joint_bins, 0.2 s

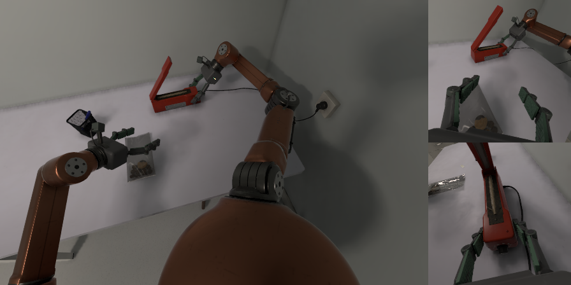R joints -23 70 43 62 -62 82 -81, 420 -747 37, 59 36 -72, 53 -85 0, 70. L joints 92 9 -56 69 -78 55 -37, 495 -385 157, -20 -79 -58, -97 25 0, 105. Torso joints 203. Camera 166 -68 733, 10 -51 -85, -98 -20 0

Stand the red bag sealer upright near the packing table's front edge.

140 136 115 112 132 147 104 111 128 128 128 128 128 128 128 194 128
